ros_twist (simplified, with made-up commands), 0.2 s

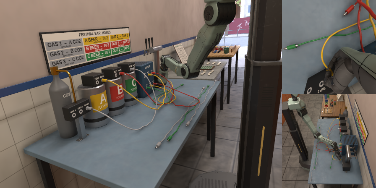R 502 -613 863, 28 -85 -44, 10 49 -87, 3, tips 23 40 128, 25 70 131, 8 55 75, -14 52 67. Base. Camera 130 1064 1309, 32 -90 -31, -95 -31 -9

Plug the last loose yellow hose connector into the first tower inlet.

twist: {linear: {x: 0.018, y: 0.004, z: 0.010}, angular: {x: 0.02, y: 0.06, z: 0.10}}
gripper: {position: 0.000}
thumb: {thumb_x: 0.000, thumb_y: 0.000, thumb_z: 0.000}
index: {index_x: 0.000, index_y: 0.000, index_z: 0.000}
middle: {middle_x: 0.000, middle_y: 0.000, middle_z: 0.000}
ring: {ring_x: 0.000, ring_y: 0.000, ring_z: 0.000}
cmd_vel: {linear: {x: 0.000, y: 0.000}, angular: {z: 0.00}}
